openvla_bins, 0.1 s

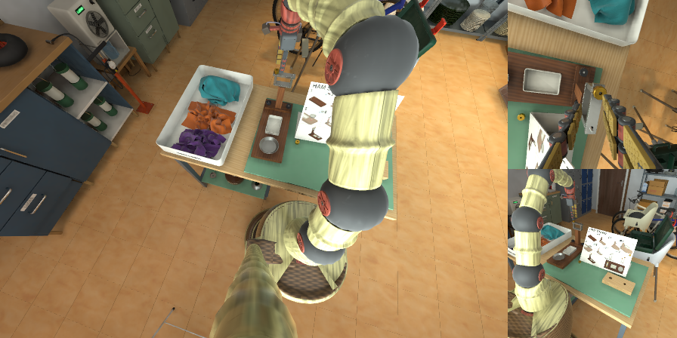R 123 -463 749, 1 13 99, 0 -99 13, 33. Base. Camera 1672, 0 -36 -93

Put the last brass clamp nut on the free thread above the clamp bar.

131 135 128 132 124 105 64 128 128 128
